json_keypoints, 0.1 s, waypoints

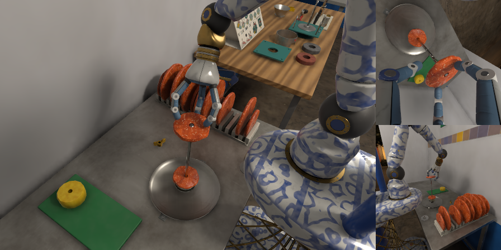R 384 130 321, -15 53 -83, -22 80 56, 73, tips 0 -45 147, 38 22 146, -38 22 147. Base. Camera 173 558 767, 33 -62 -71, -85 -53 7
{"arm": {"points": [402.3, 66.3, 420.6, 394.2, 93.3, 295.1, 373.8, 167.6, 346.6], "thumb": [0.0, -44.6, 146.9], "index": [38.3, 21.9, 146.3], "middle": [-38.5, 21.9, 146.8]}, "base": [0.0, 0.0, 0.000]}

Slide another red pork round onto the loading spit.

{"arm": {"points": [400.6, 75.5, 425.8, 394.4, 94.2, 298.6, 372.5, 171.9, 345.2], "thumb": [0.0, -44.7, 146.9], "index": [38.1, 22.2, 146.3], "middle": [-38.8, 22.0, 146.8]}, "base": [0.2, 0.0, -0.001]}
